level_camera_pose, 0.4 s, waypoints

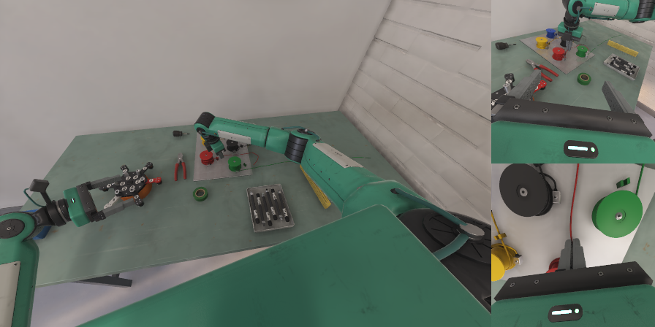R -121 602 552, 16 98 10, 51 0 -86, 2. L -388 453 268, 69 30 66, 70 -1 -72, 110. Base. Head -20 50. Camera 642, 0 77 64, 100 0 0
R470650388516598510551500414002 L403613317569530566570499428110 B500500500 E500500

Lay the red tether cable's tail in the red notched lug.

R468654392524595519564500423000 E501500
